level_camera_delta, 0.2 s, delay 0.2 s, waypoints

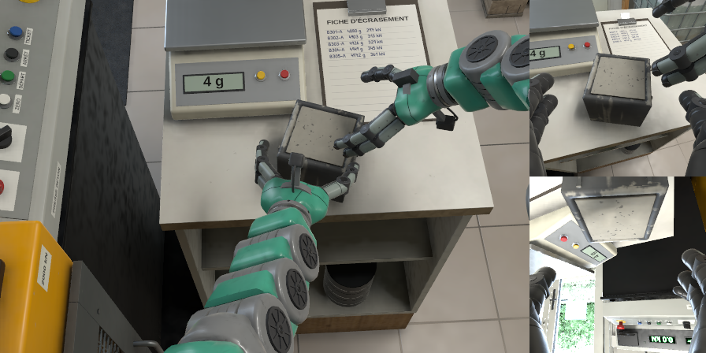R 120 866 584, -68 70 22, -31 0 -95, 122, tips 0 -70 145, 12 69 147, -12 69 147. L 36 870 496, 19 49 85, 98 0 -22, 121, tips 0 70 146, 12 -68 147, -12 -68 147. Camera 1943, -3 88 48, 100 3 0

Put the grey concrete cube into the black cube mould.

R524472492498499499499t500500500i500501500m500501500 L500500500500500500501t500500500m500500500
